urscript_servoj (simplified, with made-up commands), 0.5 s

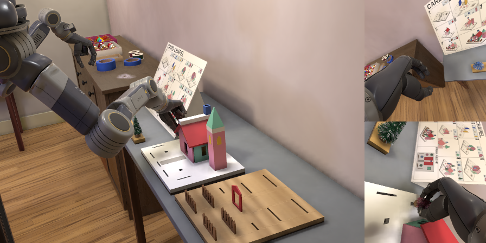R joints 27 46 -85 83 26 -48 -9, 547 -1 51, 40 -19 -90, 45 90 1, 22, tips 15 26 124, 24 63 125, 6 63 125, -10 41 60, -22 40 55. L joints 107 46 -61 120 48 -94 10, 333 471 223, 0 1 -100, -91 -42 0, 28, tips 15 -25 124, 24 -68 125, 6 -68 125, -10 -40 66, -21 -39 59. Torso joints 619. Base. Camera 136 -1258 635, 30 87 -39, 93 -36 -9
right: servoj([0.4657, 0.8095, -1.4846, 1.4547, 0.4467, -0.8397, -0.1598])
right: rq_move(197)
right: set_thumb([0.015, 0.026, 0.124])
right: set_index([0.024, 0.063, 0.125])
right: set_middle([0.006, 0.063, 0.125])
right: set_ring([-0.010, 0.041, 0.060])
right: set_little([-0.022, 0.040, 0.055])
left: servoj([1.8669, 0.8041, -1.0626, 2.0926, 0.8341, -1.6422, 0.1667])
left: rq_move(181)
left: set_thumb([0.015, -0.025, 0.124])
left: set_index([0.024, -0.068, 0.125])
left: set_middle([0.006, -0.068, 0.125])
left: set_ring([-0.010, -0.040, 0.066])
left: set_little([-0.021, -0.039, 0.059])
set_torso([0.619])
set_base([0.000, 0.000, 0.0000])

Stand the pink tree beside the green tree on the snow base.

right: servoj([0.4414, 0.8499, -1.4623, 1.4169, 0.5720, -0.8663, -0.1996])
right: rq_move(237)
right: set_thumb([0.016, 0.031, 0.123])
right: set_index([0.024, 0.061, 0.125])
right: set_middle([0.006, 0.061, 0.124])
right: set_little([-0.021, 0.040, 0.056])
left: rq_move(182)
left: set_thumb([0.015, -0.026, 0.124])
set_base([0.000, 0.000, 0.0002])
